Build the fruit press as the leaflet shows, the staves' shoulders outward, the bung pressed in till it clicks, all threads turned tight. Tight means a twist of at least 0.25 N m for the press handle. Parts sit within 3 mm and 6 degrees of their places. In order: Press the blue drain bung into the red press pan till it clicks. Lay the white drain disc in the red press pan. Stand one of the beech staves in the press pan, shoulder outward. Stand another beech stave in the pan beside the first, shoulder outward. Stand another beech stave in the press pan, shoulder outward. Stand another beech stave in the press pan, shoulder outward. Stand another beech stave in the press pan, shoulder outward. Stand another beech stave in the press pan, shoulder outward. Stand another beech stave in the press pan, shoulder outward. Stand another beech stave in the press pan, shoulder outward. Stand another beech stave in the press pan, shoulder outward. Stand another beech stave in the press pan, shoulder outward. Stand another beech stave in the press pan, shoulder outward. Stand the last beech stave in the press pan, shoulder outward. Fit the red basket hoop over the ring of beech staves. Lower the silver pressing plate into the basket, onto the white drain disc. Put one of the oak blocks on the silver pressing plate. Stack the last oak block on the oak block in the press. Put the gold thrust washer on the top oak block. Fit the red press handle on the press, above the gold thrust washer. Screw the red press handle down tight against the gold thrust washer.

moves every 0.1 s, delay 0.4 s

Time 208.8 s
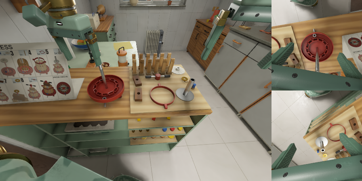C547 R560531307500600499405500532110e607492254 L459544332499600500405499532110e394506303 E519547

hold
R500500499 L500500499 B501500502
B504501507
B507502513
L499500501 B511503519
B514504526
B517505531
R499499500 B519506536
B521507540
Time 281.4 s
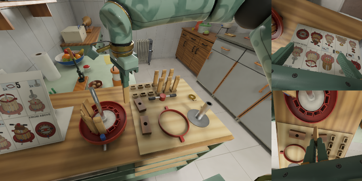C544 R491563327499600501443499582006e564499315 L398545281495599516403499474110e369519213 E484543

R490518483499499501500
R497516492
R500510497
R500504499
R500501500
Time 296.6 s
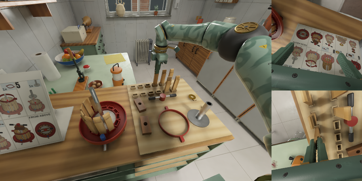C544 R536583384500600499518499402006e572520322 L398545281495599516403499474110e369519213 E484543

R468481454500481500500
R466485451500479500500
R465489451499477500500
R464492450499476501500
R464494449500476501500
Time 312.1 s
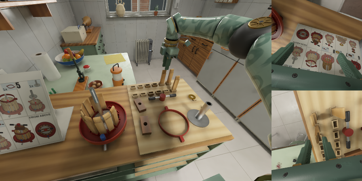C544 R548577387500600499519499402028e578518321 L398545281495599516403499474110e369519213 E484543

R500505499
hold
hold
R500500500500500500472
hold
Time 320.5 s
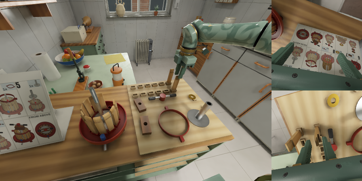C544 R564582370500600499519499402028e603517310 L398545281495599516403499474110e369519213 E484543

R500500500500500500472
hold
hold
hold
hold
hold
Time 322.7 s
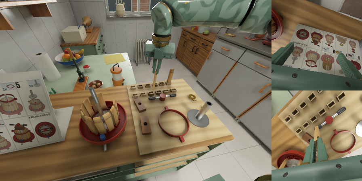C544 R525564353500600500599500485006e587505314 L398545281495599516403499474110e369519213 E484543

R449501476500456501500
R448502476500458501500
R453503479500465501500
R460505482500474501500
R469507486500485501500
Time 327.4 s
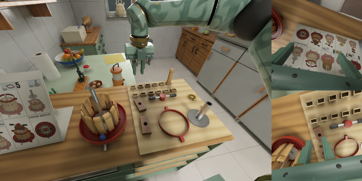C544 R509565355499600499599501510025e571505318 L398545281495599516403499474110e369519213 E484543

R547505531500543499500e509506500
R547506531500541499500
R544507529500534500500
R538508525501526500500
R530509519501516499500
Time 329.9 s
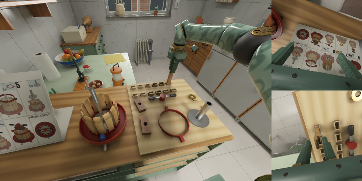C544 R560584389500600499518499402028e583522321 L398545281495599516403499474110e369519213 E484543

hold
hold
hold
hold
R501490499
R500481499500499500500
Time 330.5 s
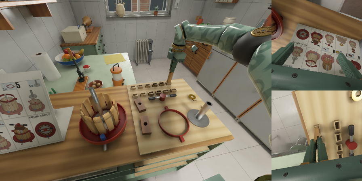C544 R560584389500600499518499402006e583522321 L398545281495599516403499474110e369519213 E484543

R496477496500495500500
R489475491500491500500
R477476481500483500500
R465477472500475500500
R458480465500469500500
R453485462500464501500
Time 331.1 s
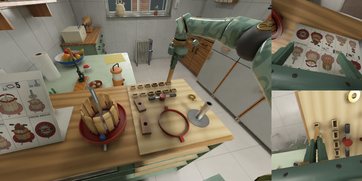C544 R559577388500600499524499403006e583519320 L398545281495599516403499474110e369519213 E484543

R451488462500460501500
R451491462499457501500
R451493461499456501500
R451494460500456501500e481490501
R451496460500456501500e478489500
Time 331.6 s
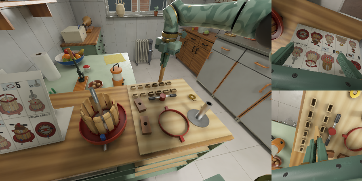C544 R538566371500600500572500430006e585509316 L398545281495599516403499474110e369519213 E484543

R451497461500457501500
R451499461499460501500
R451501461499463501500
R454504463499468501500
R458505466500474501500
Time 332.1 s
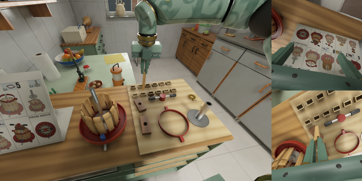C544 R511563350499600500600501507006e576503316 L398545281495599516403499474110e369519213 E484543

R465507472500483501500
R473510479499491501500
R483514486499496501500
R491516492
R496513496
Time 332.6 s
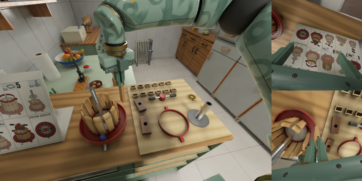C544 R486565331499600499578502563006e559502317 L398545281495599516403499474110e369519213 E484543

R499509499
hold
hold
hold
R500500499
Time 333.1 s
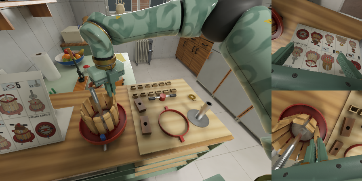C544 R479572325498600498574503567006e551506318 L398545281495599516403499474110e369519213 E484543

R500501499
R501503499
R501504500501500499500
R500504500
R500505499
R500505499
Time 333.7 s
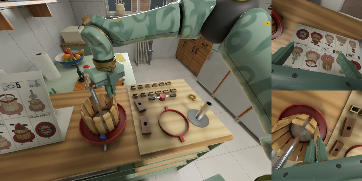C544 R479573325498600498574503567006e551507318 L398545281495599516403499474110e369519213 E484543

R500505500
R500505500
R501505500500500500516
R501504499
hold
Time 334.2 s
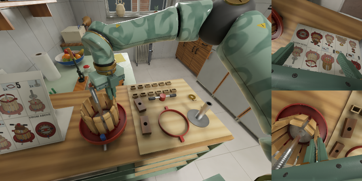C544 R479576325499600498574502567006e551508318 L398545281495599516403499474110e369519213 E484543

hold
hold
hold
hold
R500489500500500501500
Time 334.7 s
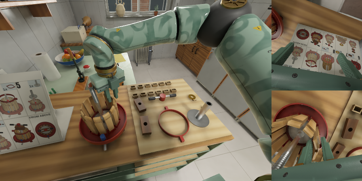C544 R479578325499600498574502567022e550509319 L398545281495599516403499474110e369519213 E484543

R502479501500501501500
R512478502500503500500
R525482503500505500504
R542490506500508500500
R556498509500511500506
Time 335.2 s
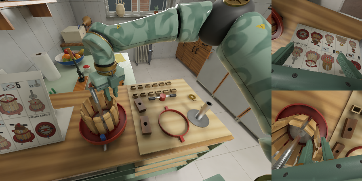C544 R479575325498600498575502567022e551508319 L398545281495599516403499474110e369519213 E484543

R562506509499513499500
R563512509500515499504
R561517509500516499500
R560522509500516498503
R558528508500515498500e546515485
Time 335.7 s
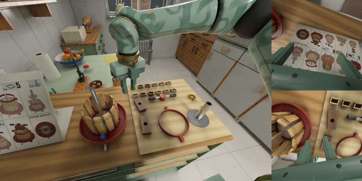C544 R503570329498600499585502552029e575505317 L398545281495599516403499474110e369519213 E484543

R554534508500514499500e540519485
R544539506500512499500e531523489
R533542505500509499500e521521493
R520536503500505499500e510516498
R509528501e503513502
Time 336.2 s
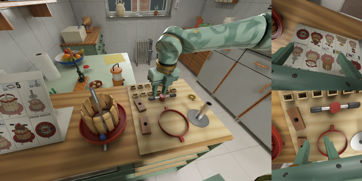C544 R532582333499600500596501528036e598511311 L398545281495599516403499474110e369519213 E484543

R502518500e499509504
R500511499
hold
hold
hold
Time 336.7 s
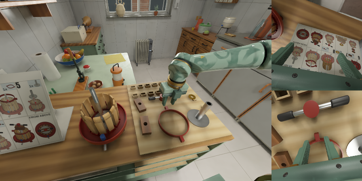C544 R545601335500600499599501517036e608521308 L398545281495599516403499474110e369519213 E484543

R501510500
R501519500500500499500
R500517499
R500511499
R500506499
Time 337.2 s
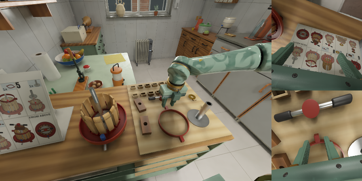C544 R545603335500600499598500517036e608523309 L398545281495599516403499474110e369519213 E484543

hold
hold
R500499500500500500464
hold
hold
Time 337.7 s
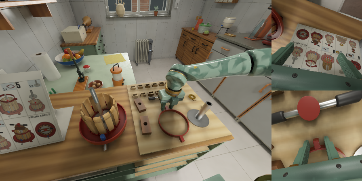C544 R545610335501600499598500517036e607526310 L398545281495599516403499474110e369519213 E484543

hold
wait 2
R500490499500501500500
R499478499500504500500
R494463498500510500500
R489451496500516500500
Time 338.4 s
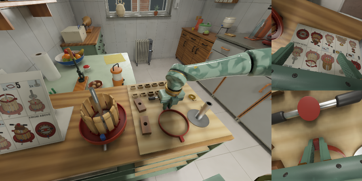C544 R545610335501600499598500517014e607526310 L398545281495599516403499474110e369519213 E484543

R482444493499521500500e491473498
R476443489499525500500
R471444485499529499500
R467447482499531499500
R464450479500532500500
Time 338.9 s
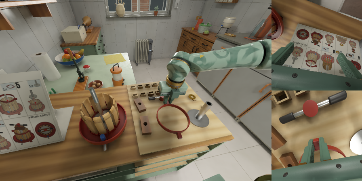C544 R542595334500600500600500502014e607520308 L398545281495599516403499474110e369519213 E484543

R462453476500533500500
R458458474499532501500
R454463475499531501500e459475501
R450474479499529501500e453480502
R448487485500526501500e450487503
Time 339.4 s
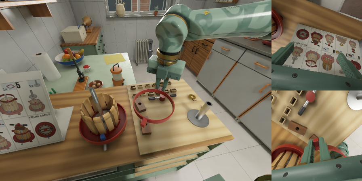C544 R526565326501600500586499448014e596505309 L398545281495599516403499474110e369519213 E484543

R452508496499522501500e454501508
R460525507499519501500
R474532511500514501500
R485532509500509502500
R493529505500504502500
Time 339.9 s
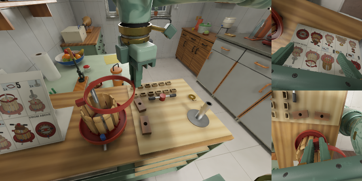C544 R501549315502600500543499410014e572493311 L398545281495599516403499474110e369519213 E484543

R497525503
R498518501
R499511500
hold
R501500499
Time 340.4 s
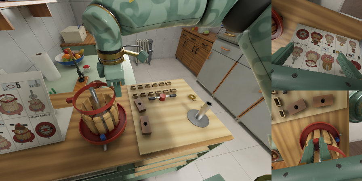C544 R488565318502600499521499402014e559501316 L398545281495599516403499474110e369519213 E484543

hold
R500499500
R500499500500501501500
R500501500500501502500
R500503500500501503500
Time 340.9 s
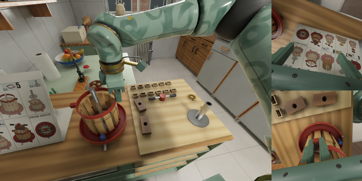C544 R487571319501600499521499402014e558505318 L398545281495599516403499474110e369519213 E484543

R500505500
R500505500
R500504499
R500504499
R500504499
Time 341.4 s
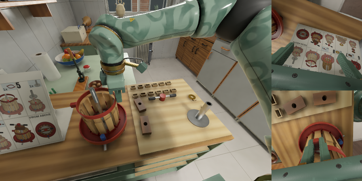C544 R487572319499600499520499402014e559505318 L398545281495599516403499474110e369519213 E484543

R500504499
R500505500
R500505500500500501500
R500504499
R500504499500500500514
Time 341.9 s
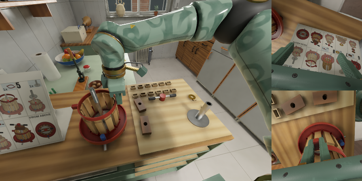C544 R487575319499600499519499402014e559507319 L398545281495599516403499474110e369519213 E484543

R500503500
hold
hold
hold
hold
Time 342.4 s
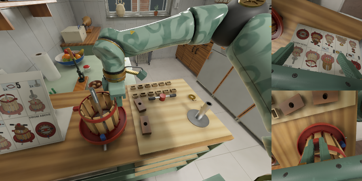C544 R487578319499600499519499402015e559509320 L398545281495599516403499474110e369519213 E484543

R501490499
R503481498
R511479499500498501500
R523481500500496503505
R538485502499495505500
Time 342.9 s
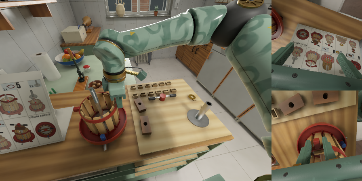C544 R487578319499600499519499402028e559509320 L398545281495599516403499474110e369519213 E484543

R550488502498493506504
R556491501497491507500
R558494501497490508504
R559496501496490509500
R559498501495489509504
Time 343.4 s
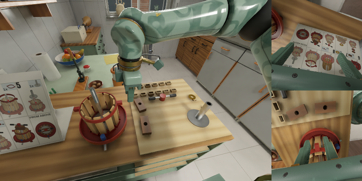C544 R500568319493600498526500403037e572505318 L398545281495599516403499474110e369519213 E484543

R559500501495489508500
R559501501495489508505
R559502501495489508500
R559504501495489507503
R559506501494490506500
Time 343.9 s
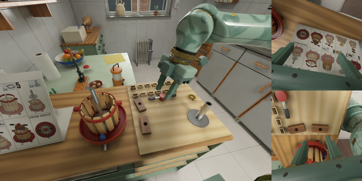C544 R532566320477597489544500410045e610515305 L398545281495599516403499474110e369519213 E484543

R558508501494491505500
R553512501496493504500
R544515501497496502500
R530516500498498500500
R517517500
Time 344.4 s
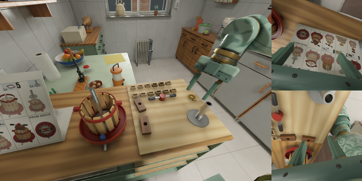C544 R564567321465590474561501420053e630530284 L398545281495599516403499474110e369519213 E484543

R508514500
R503509500
R500504500
hold
R500500500
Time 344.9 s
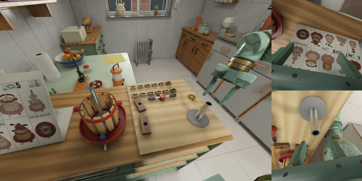C544 R581576321463588469565500424053e635537275 L398545281495599516403499474110e369519213 E484543

hold
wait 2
R500509500500499500500
R500518500
R500517500
R500512500
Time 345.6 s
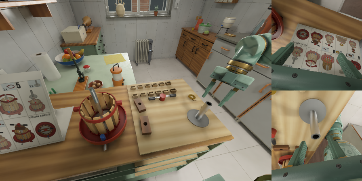C544 R582578321464588469565500424053e635537274 L398545281495599516403499474110e369519213 E484543

R500506500
hold
hold
R500499499500500500460
R500499499500500500460
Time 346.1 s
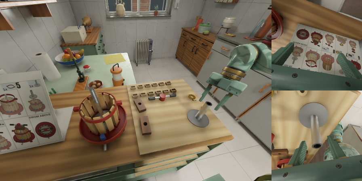C544 R582585321464588468566499425053e635538274 L398545281495599516403499474110e369519213 E484543

R500500500500500500460
R500500500500500500490
R500500500501500500490
R500500500500500500490
hold
hold
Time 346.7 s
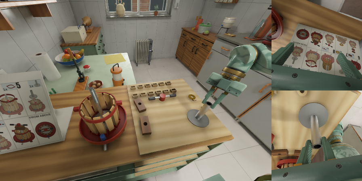C544 R582585321464588468566499424026e635538275 L398545281495599516403499474110e369519213 E484543

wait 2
R500490500
R498478500
R492463499
R485450499
R474446498
R465449498
R458454497
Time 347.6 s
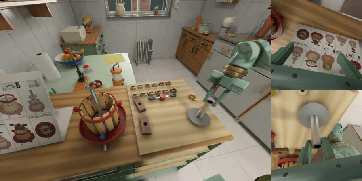C544 R581579321465588468565499424026e634537275 L398545281495599516403499474110e369519213 E484543

R454457496e481475526
R451461496e478473526
R448464497e473471527
R446468496501499500500
R445471496
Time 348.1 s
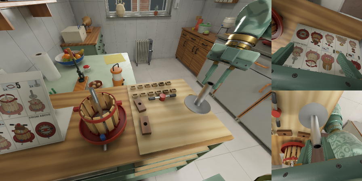C544 R563552320465588468566499425026e627526288 L398545281495599516403499474110e369519213 E484543

R444473496500500501500
R443475496
R442478496
R441479496
R440481497
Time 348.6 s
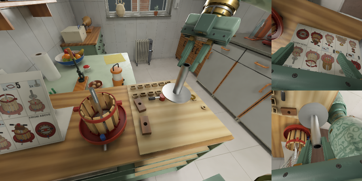C544 R537536319466589469566499425026e614514300 L398545281495599516403499474110e369519213 E484543

R440483497e447481510
R439486496e445483506
R440488496e443487503
R442492497e444491500
R447497497
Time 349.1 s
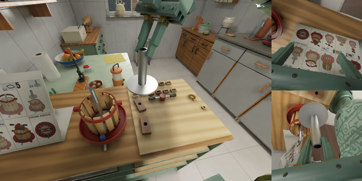C544 R505525317465588468567499425026e588503312 L398545281495599516403499474110e369519213 E484543

R463504498
R479509500
R492509501
R498507501500500500500
R501503500
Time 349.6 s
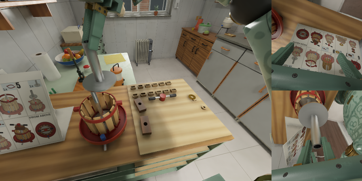C544 R473521315466588468567499425026e557497313 L398545281495599516403499474110e369519213 E484543

hold
R501498500
hold
hold
hold
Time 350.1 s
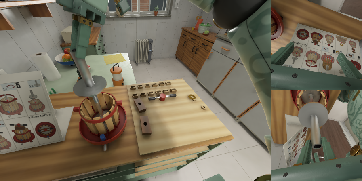C544 R467526315465588468567499425026e553499314 L398545281495599516403499474110e369519213 E484543

R501499499500500501500
R501501498
R501503499499500501500
R500504499
R500504499
R501503499
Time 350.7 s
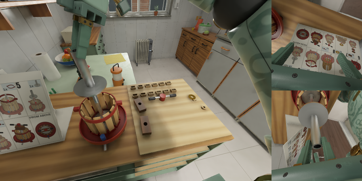C544 R467526315465588468566500425026e553499314 L398545281495599516403499474110e369519213 E484543

R501503499
hold
R501499499
hold
hold
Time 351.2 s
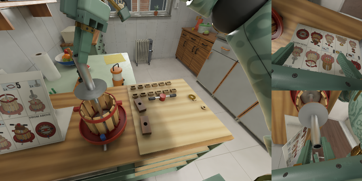C544 R467529315464588468567500425026e554501316 L398545281495599516403499474110e369519213 E484543

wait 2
R501507500
R501518500
R501526500
R501531500
R500533499
